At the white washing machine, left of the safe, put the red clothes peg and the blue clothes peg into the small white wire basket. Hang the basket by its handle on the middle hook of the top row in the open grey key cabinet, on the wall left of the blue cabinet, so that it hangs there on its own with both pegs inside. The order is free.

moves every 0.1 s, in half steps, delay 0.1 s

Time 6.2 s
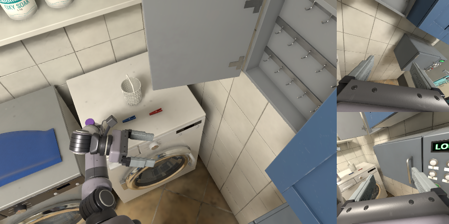C557 R555717194533506594594505467094e509780147 L485689333596530500509471405094e419734368

hold
L502500500
L506498501498498500500
L515496505498494500500
L527492509496492499500
L536492515494488499500
L543492520494486499500
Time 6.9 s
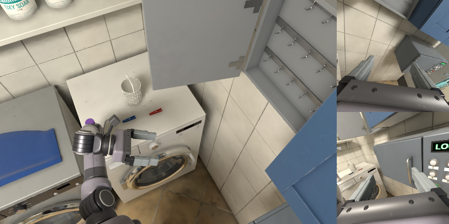C557 R555717194533506594594505467094e509780147 L489688335595530504514469406094e416730368

L550494525494482499500
L559496531496480497500
L562502538499480496500
L563512544501478496500
L560520550503480496500e470440484
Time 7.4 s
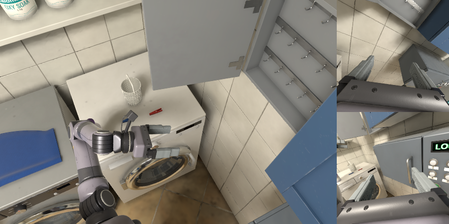C557 R555717194533506594594505467094e509780147 L504688343594528520529466411094e407716366

L555530553505482497500e469438478
L546538557508484499500e470434474
L538548560512486502500e475432471
L526556560511490504500e476432465
L512562557511492506500e478434463
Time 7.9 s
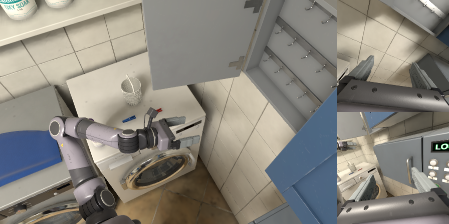C557 R555717194533506594594505467094e509780147 L517698358590527536543472414094e400697358

L498568555512496510500e483436460
L487570550510498514500e485440459
L477568547507500516500e489444459
L468566539505500517500e493448460
L463562534503500517500e497454463
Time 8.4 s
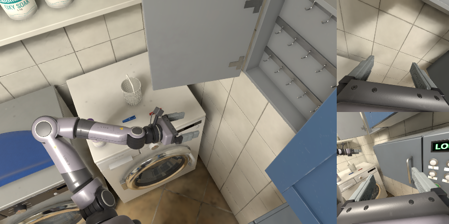C557 R555717194533506594594505467094e509780147 L514717371585533540547485413094e396682348

L460552527503500517500e498462467
L463542522501500514500e499468471
L469534515500500512500e500474478
L478524510498500510500e501482484
L487514506e501490492
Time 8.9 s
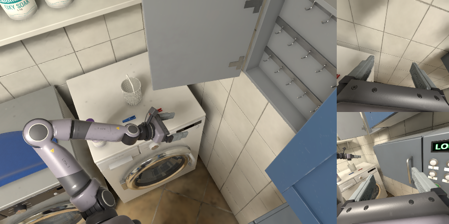C557 R555717194533506594594505467094e509780147 L505728377581543540548492412094e396675342

hold
hold
L500500500
L499500504
L497502514500502500500
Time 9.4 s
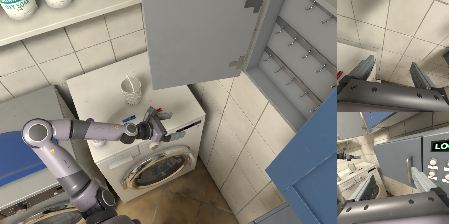C557 R555717194533506594594505467094e509780147 L503730378580545540548493413094e396674341

L494506533
L488512555500504500500
L475524573500504502500
L458540586499504508500
L437558590497506516500e505512515
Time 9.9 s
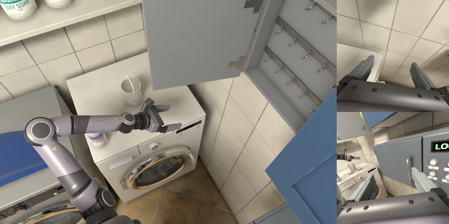C557 R555717194533506594594505467094e509780147 L499734392580546537545493411094e395677343

L414576590496506524500e503516517
L387594585492504533500e503518517
L369604574489502541500e503518517
L357600557486500544500e503516515
L354590541484498544500e504514513
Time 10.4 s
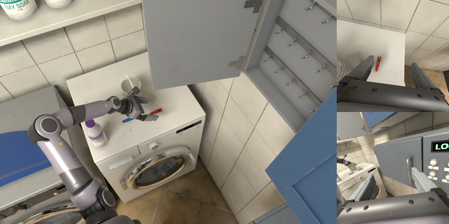C557 R555717194533506594594505467094e509780147 L466761415562573528542499409094e396682348

L367572525485498538500e504510511
L394554513486498530500e504508509
L430532507490498521500e505504505
L467514502496498511500e504502503
hold
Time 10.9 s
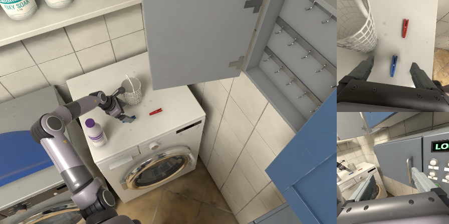C557 R555717194533506594594505467094e509780147 L442773418543588520544499410094e397685350

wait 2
L502500500
hold
L500502500500500500468
L501514496
L502528490500500500460
